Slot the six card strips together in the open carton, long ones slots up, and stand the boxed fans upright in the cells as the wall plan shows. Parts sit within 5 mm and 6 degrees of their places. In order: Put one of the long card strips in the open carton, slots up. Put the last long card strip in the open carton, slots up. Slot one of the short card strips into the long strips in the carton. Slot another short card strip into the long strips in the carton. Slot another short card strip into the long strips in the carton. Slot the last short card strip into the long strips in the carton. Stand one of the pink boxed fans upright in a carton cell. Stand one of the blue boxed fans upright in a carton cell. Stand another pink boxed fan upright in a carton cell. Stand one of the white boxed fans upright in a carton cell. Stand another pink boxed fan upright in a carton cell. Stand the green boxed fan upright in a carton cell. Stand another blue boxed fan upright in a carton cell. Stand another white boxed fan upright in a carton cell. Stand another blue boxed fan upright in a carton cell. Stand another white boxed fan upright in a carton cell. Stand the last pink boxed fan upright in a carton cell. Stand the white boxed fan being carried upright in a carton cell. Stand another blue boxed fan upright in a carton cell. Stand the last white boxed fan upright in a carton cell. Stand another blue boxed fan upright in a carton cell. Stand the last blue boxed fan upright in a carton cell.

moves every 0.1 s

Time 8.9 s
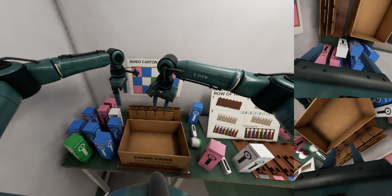C536 R516583340495599509415491552038e584535299 L465580358500600500491500400110e411528307 E505536

R524516523504518503500e513515496
R523516523503518503500
R523517523503518503500
R523517523504518502500
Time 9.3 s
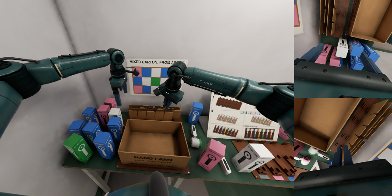C536 R526590351494599515433485573007e590541297 L465580358500600500491500400110e411528307 E505536

R523517523504518502500
R524516523504518503500
R524516523503518503500
R524517523503518503500
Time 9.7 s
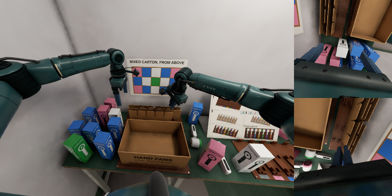C536 R536598361495597522456478587007e592545296 L465580358500600500491500400110e411528307 E505536

R523516523504518503500
R523516523504519503500
R523516523504518503500
R523516523503517502500
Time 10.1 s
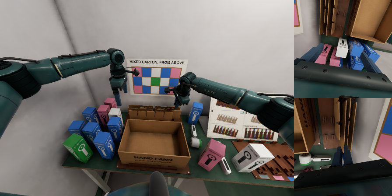C536 R547605371497596528483472595007e593549295 L465580358500600500491500400110e411528307 E505536

R521514520503516502500
R518512517503514502500
R512509512502509501500
R507505507501505501500
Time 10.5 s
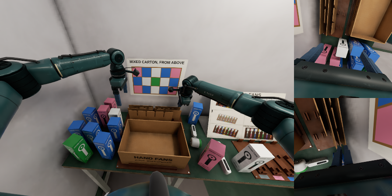C536 R554610379501595531503469595007e590552296 L465580358500600500491500400110e411528307 E505536

R503502503501503500500
hold
hold
R498502500
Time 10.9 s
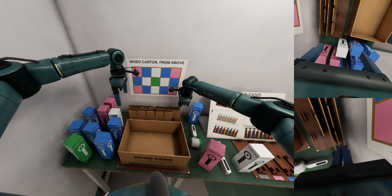C536 R555611380502595532506468595007e590552296 L465580358500600500491500400110e411528307 E505536

R495504500
R492508500501500501500
R490510500
R490509500501500500500
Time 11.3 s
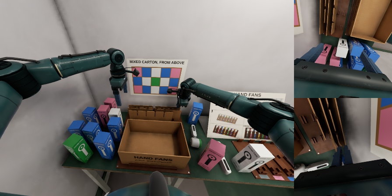C536 R552614379501594533506467594007e589554297 L465580358500600500491500400110e411528307 E505536

R492507500
R496506500501500500500
R499506500
R500506500
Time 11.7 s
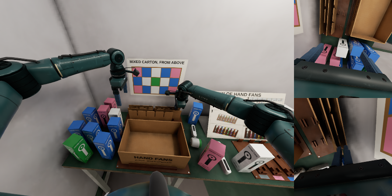C536 R550617380501594534506466594007e588555297 L465580358500600500491500400110e411528307 E505536

R500506500
hold
R500501499
hold
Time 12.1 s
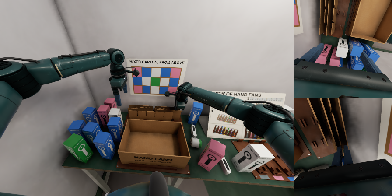C536 R550618379501594534506466594007e588556297 L465580358500600500491500400110e411528307 E505536

R501500499
R501501499496500500500
R500502500491500500500
R499502501490500501500
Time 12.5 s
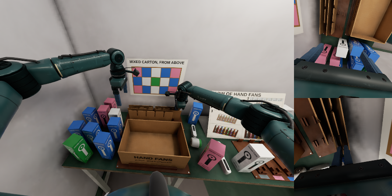C536 R550619379501596528506472596007e584556298 L465580358500600500491500400110e411528307 E505536

R499503500490500501500
R500503500492500500500
R500503500494500500500
R500504500495500500500
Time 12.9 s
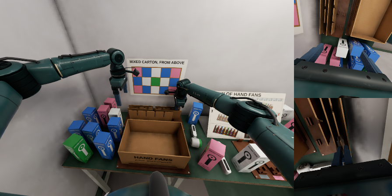C536 R550620379500599516507484599007e576555301 L465580358500600500491500400110e411528307 E505536

R500504501495500501500
R500503500
hold
hold
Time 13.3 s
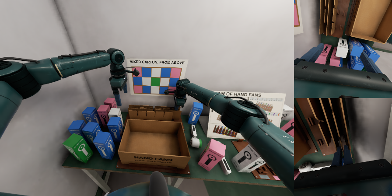C536 R550621379499599511507489599007e572556302 L465580358500600500491500400110e411528307 E505536

hold
hold
R500503500
R500505500
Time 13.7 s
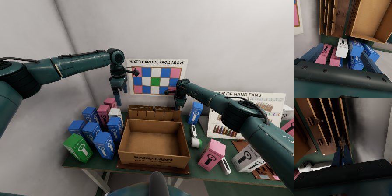C536 R550622379499599511507489599007e572556302 L465580358500600500491500400110e411528307 E505536

R500507500
R500506500
R500504500
hold
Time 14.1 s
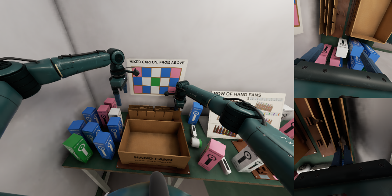C536 R550624379499599511507489599007e571557302 L465580358500600500491500400110e411528307 E505536

hold
R500500500500500500493
hold
hold
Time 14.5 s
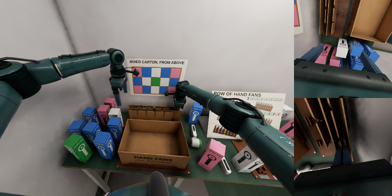C536 R550624379500599511507489599003e571557302 L465580358500600500491500400110e411528307 E505536

hold
hold
hold
R500495500
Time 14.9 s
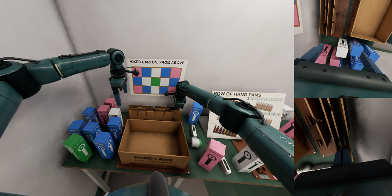C536 R550624379500599511507489599002e571557302 L465580358500600500491500400110e411528307 E505536

R500488500
R500479500
R500472500
R500463500
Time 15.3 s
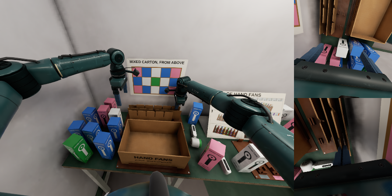C536 R550616379500599511507489599002e574553302 L465580358500600500491500400110e411528307 E505536

R500455499
R498452493
R496453484499499500500
R495463471498498500500
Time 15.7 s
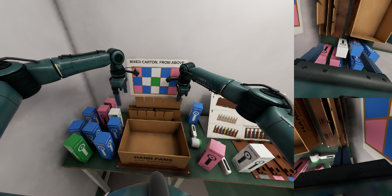C536 R549596376500599511506489599002e580544301 L465580358500600500491500400110e411528307 E505536

R492475458497496500500
R491487451496495500500
R490495448496495500500
R489500447496496500500
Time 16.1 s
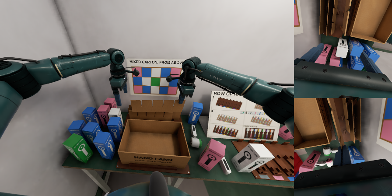C536 R546588356500600508499492600002e594541295 L465580358500600499491500400110e411528307 E505536

R489501447496496500500
R490500448496496500500
R490500450496496501500
R491501456497496501500
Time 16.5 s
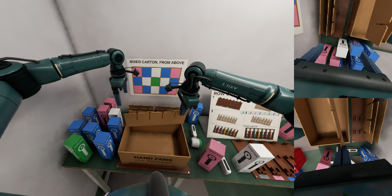C536 R541588333500600503493497600002e603542289 L465580358500600499491500400110e411528307 E505536

R492501463497497500500
R493502470497498500500
R495503478498498500500
R498505488
